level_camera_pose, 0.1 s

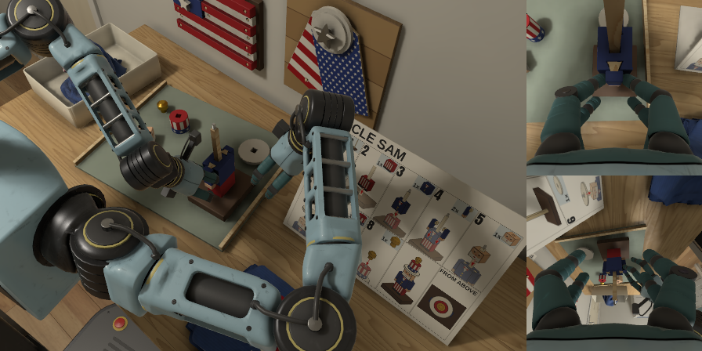R 27 695 539, -28 93 25, -66 0 -75, 76, tips 19 -46 131, 19 46 131, -19 46 131, -19 -47 131. L -136 812 606, 31 82 48, 83 1 -56, 17, tips 19 16 132, 19 -17 132, -19 -28 131, -19 28 131. Base. Camera 935, 0 80 61, 100 1 0
R507674385472593525434500425076t500500500i500500500m500500500r500500500 L466703402531582548583501444017t500500500i500500500m500500500r500500500 B500500500

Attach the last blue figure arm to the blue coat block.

L466703401531582548583501444002t500491497i500514495
